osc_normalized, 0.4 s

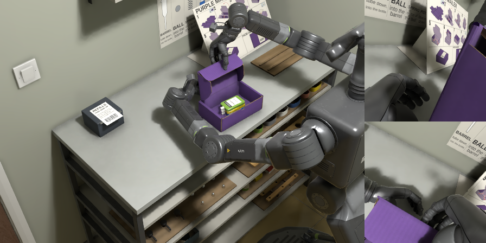R 561 -12 1090, -33 20 -92, 93 -7 -35, 37, tips 15 21 125, 21 73 126, 4 73 126, -13 73 122, -27 75 109. L 597 4 948, -41 -76 -50, -88 48 0, 45, tips 14 -17 124, 21 -77 125, 4 -77 125, -13 -78 122, -27 -80 109. Base. Camera -442 1069 2177, 55 -48 -68, -68 -73 -3

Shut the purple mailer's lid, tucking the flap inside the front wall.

[-0.048, -0.005, 0.003, -0.011, -0.147, -0.027, 0.55, -0.002, 0.008, -0.003, 0.000, 0.000, 0.000, 0.000, 0.000, 0.000, 0.000, 0.000, 0.000, 0.000, 0.000, 0.000, 0.009, -0.006, -0.003, -0.002, 0.001, -0.017, -0.02, 0.006, 0.007, 0.006, 0.000, 0.000, 0.000, 0.000, 0.000, 0.000, 0.000, 0.000, 0.000, 0.000, 0.000, 0.000, 0.000, 0.000, 0.000]
